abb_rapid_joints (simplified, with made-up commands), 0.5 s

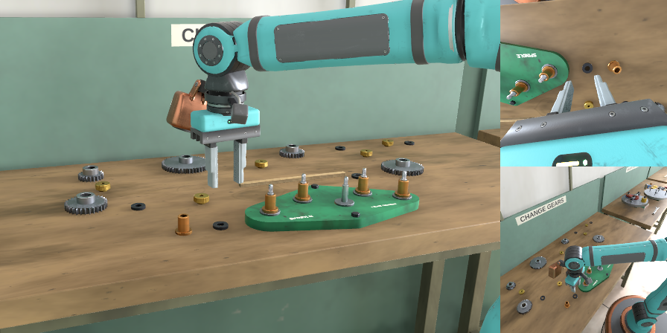R joints -29 -12 110 0 82 29, 471 224 93, 0 -1 -100, 0 100 -1, 40. Base. Camera -344 660 408, 82 -49 -30, -51 -86 2
MoveAbsJ [-28.8,-12.2,110.4,-0.5,82.2,28.7], v10, fine, tool0;
g_MoveTo 40.0;
Set_base [0.0,0.0,0.0];

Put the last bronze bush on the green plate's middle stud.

MoveAbsJ [-34.9,-7.3,109.7,0.0,77.6,34.7], v200, fine, tool0;
Set_base [0.0,0.1,0.0];
